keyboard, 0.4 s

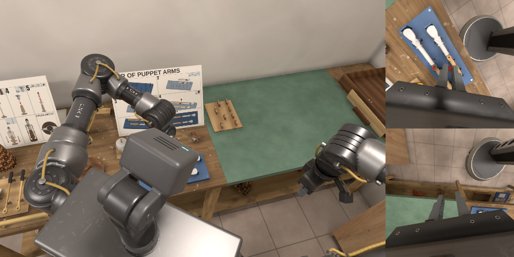R 382 736 335, 0 100 0, -84 0 -54, 28. L -46 928 513, 11 99 -7, -51 0 -86, 11. Base. Camera 1047, 4 80 60, 100 -5 0

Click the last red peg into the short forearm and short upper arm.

L> d8 f8 s3 x11
